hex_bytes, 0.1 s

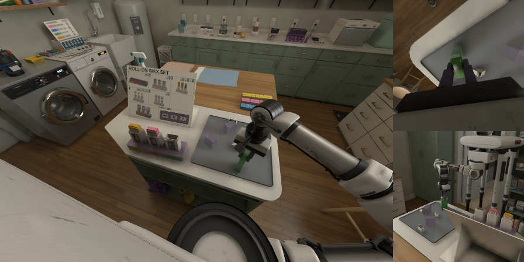R 195 460 283, 0 100 -1, -80 0 60, 23. Base. Camera 564, 0 74 68, 100 0 0

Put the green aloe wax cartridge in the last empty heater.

83C8997A27FF802893E3A800800800
